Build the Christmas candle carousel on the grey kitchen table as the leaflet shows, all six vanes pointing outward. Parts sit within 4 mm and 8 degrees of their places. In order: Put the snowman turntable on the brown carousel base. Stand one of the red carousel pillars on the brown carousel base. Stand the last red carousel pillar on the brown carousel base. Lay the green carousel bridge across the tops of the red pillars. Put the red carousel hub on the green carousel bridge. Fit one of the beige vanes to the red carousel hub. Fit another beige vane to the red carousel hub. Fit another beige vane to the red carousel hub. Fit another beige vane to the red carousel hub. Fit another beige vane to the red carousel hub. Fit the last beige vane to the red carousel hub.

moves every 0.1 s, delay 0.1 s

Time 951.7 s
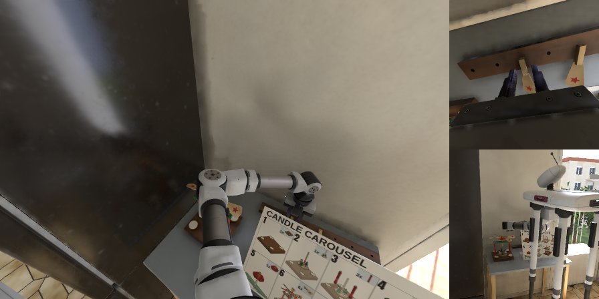C535 R584664353500600500586500449032e496592336

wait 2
R499507500
R499513500
R500514501
R500510501
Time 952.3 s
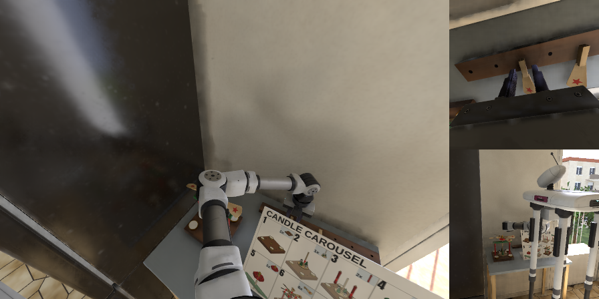C535 R584667353500600500586500449032e496593336

R500508500
R500506500500500500468
R500504500
hold
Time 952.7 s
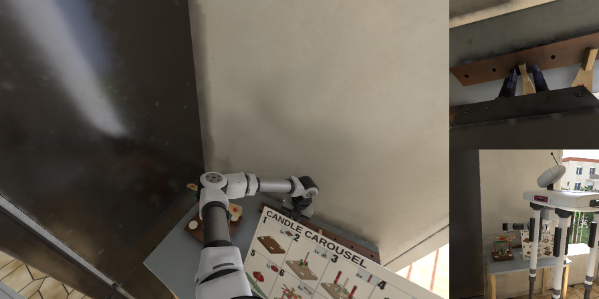C535 R584671353500600500586500449032e496595336

hold
hold
hold
hold
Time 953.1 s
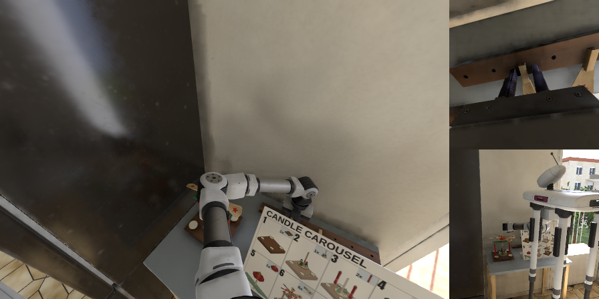C535 R584671353500600500586500449029e496595336

hold
hold
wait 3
R500494500
R500487500
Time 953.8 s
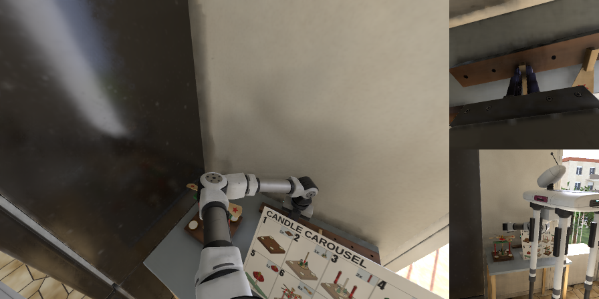C535 R584671353500600500586500449011e496595336

R500482502e496495500
R499480505
R497474513500497500500
R492467521500491500500
